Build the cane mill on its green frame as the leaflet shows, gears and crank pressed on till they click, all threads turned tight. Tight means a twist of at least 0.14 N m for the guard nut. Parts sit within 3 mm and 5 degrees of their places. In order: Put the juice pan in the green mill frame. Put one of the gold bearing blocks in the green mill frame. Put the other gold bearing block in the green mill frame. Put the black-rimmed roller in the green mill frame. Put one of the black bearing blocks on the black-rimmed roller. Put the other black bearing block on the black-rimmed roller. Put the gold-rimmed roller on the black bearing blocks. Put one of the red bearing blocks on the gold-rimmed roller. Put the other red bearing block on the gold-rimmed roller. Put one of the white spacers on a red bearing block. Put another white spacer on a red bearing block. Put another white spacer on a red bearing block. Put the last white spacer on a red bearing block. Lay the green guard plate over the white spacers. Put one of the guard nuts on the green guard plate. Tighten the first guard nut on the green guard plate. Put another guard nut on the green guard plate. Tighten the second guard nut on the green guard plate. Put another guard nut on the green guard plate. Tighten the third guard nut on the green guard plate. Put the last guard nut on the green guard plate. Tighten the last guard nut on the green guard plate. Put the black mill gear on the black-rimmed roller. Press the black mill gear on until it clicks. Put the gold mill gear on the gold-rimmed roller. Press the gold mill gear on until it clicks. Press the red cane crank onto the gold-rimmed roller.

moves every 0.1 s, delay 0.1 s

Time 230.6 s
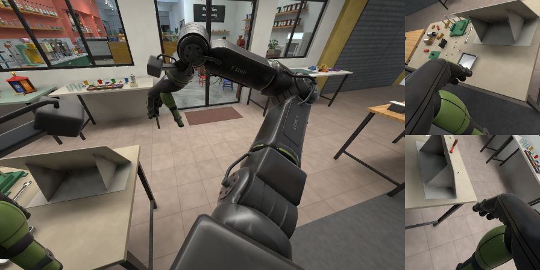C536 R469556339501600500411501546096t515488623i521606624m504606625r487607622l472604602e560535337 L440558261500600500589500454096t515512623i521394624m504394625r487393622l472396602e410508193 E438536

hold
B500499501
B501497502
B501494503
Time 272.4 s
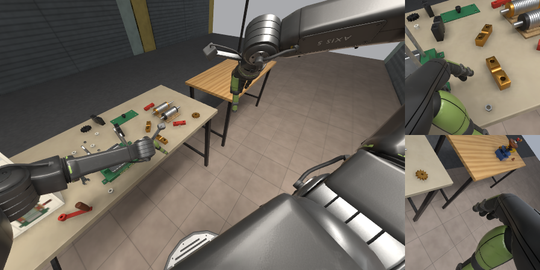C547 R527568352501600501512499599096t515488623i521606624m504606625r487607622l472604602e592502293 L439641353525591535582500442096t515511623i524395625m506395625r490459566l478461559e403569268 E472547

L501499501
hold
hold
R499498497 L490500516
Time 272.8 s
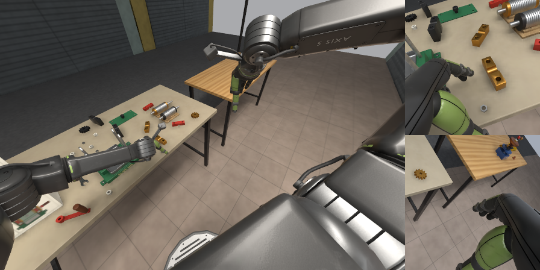C547 R526568351500600500512500599096t515488623i521606624m504606625r487607622l472604602e590502292 L438641352524591534582500442096t515511623i524395625m506395625r490459566l478461559e402569266 E472547

L482502534
L482502535
L486501527
L491499515501501500500
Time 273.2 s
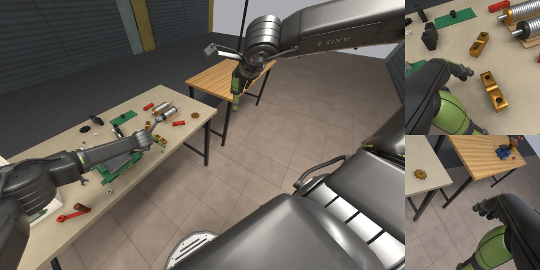C547 R527569351500600500512500599096t515488623i521606624m504606625r487607622l472604602e591503292 L432642365525591534582499442096t515511623i524395625m506395625r490459566l478461559e407570270 E472547

hold
hold
L500499498
L501501501
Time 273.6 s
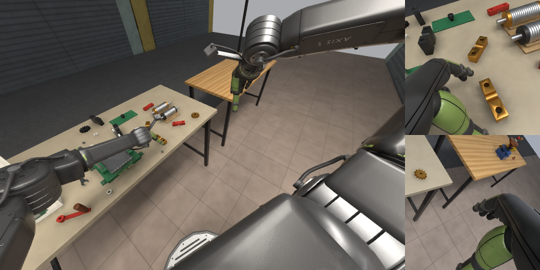C547 R527568351500600500512500599096t515488623i521606624m504606625r487607622l472604602e591503292 L430642367525591534581500442096t515511623i524395625m506395625r490459566l478461559e409571271 E472547

L503506509500499501500
L505511517500498501500
L506516518
L504517514501499500500e531523505
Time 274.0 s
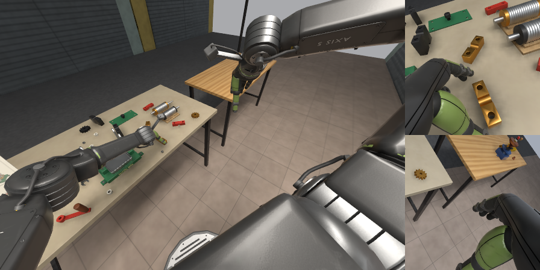C547 R527569351500600500512500599096t515488623i521606624m504606625r487607622l472604602e591503292 L432646373524591534582500443096t515511623i524395625m506395625r490459566l478461559e416574273 E472547

L502514507e522521501
L500510500e511513499
L499504498e505507499
L499500498
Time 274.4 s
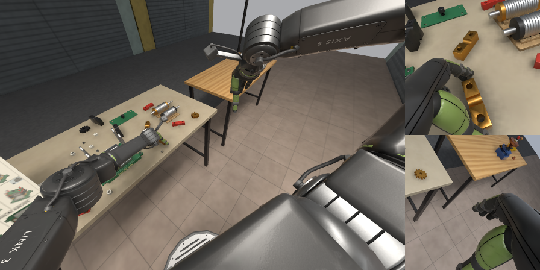C547 R527568351500600500512500599096t515488623i521606624m504606625r487607622l472604602e591502292 L432652375524591535582500443096t515511623i524395625m506395625r490459566l478461559e424581274 E472547

hold
hold
hold
hold
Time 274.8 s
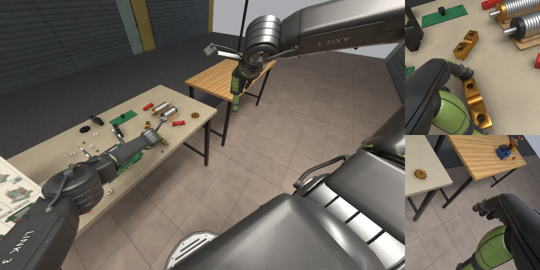C547 R527569351500600500512500599096t515488623i521606624m504606625r487607622l472604602e591503292 L432652375523591535582501443096t515511623i524395625m506395625r490459566l478461559e425582274 E472547

hold
L500498498
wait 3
Lt500491501i499505501m500506500
hold
Li500505500m500506500
Lt500495500i500504500m500506500
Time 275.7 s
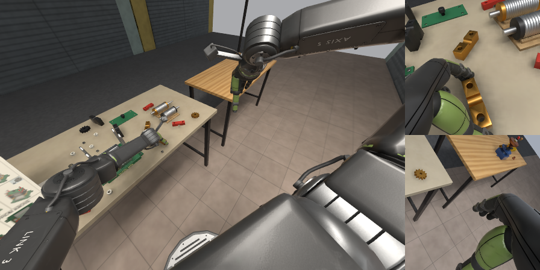C547 R527569351500600500512500599096t515488623i521606624m504606625r487607622l472604602e591503292 L433652375523591535582501443089t515504624i523400626m506399625r490459566l478461559e425582274 E472547

Lt500495500i500504500m500506500
Lt500499500i500504500m500506500
Li500504500m500501500
Lt500488501m500504501
Lt501467499i499511502m500513500r500500497l501499498
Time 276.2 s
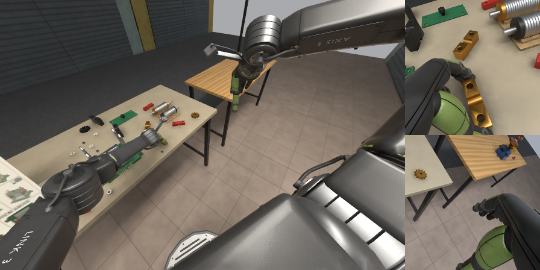C547 R527569351500600500512500599096t515488623i521606624m504606625r487607622l472604602e591503292 L432652375523591535582501443082t515502624i524406625m506405625r490459566l478461559e425582274 E472547

Lt503450492i499521501m500522497
L499496498t503448489i499525500m499526496r500500497l501500497
L499492498i499526500m499527496r500500497l500500498
L499486499r500500497l500500498e494497498
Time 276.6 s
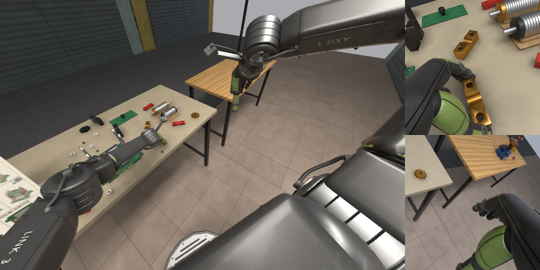C547 R527569351500600500512500599096t515488623i521606624m504606625r487607622l472604602e591503292 L433652375523591535582500443077t515497625i524405626m506405625r490460563l479461557e424582274 E472547

L500480499r500500497l500500498e493497499
L500479498i498526500r500500497l501499498
L499482498
L500489498t505450490r500499497l500499498
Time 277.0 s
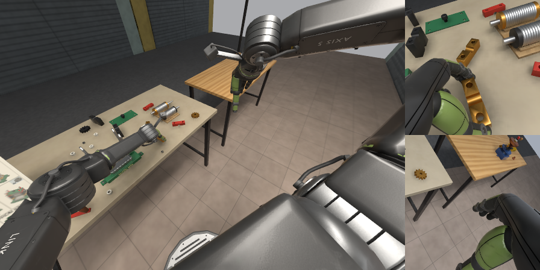C547 R527568351500600500512500599096t515488623i521606624m504606625r487607622l472604602e591503292 L432645375523591535583501444077t514497625i523405626m506405625r490460559l479460554e421580273 E472547

hold
L499497499
Lr499499499l500499499
hold
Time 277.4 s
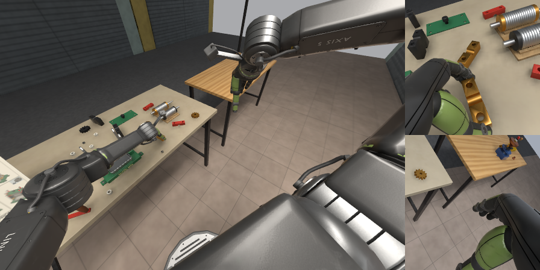C547 R527569351500600500512500599096t515488623i521606624m504606625r487607622l472604602e591503292 L432643375523591535582500443077t515497625i523405626m506405625r490459557l479459552e420579273 E472547

L497489497
L493475494r500499499l500500499
L487460491
L484450488501501500500
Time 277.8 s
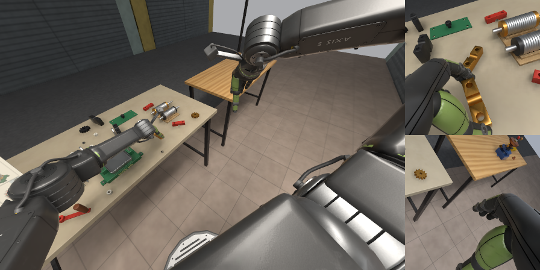C547 R527569351500600500512500599096t515488623i521606624m504606625r487607622l472604602e591503292 L431637374524591535583500444077t515497625i523405626m506405625r490458556l478458551e416576273 E472547

L482445487
L481442487
L478448486
L472457482500501499500
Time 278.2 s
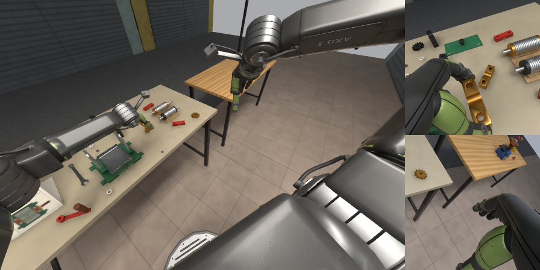C547 R527569351500600500512500599096t515488623i521606624m504606625r487607622l472604602e591503292 L423613369524590536582501443077t515497625i523405626m506405625r490457556l478458551e403564268 E472547

L464472477501502499500t503450490
L456486473
L452497470501501499500
L454503471501502499500
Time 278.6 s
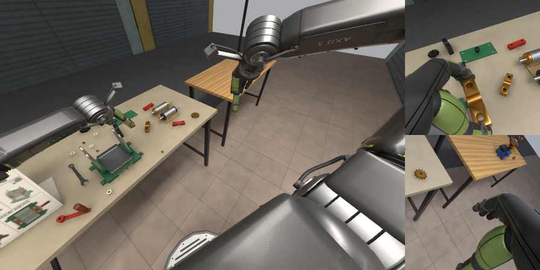C547 R527569351500600500512500599096t515488623i521606624m504606625r487607622l472604602e591503292 L406604359525590536581501442077t515497625i523405626m506405625r490457556l478458551e389557257 E472547

L461505476
L474503483
L486502490
L495500496
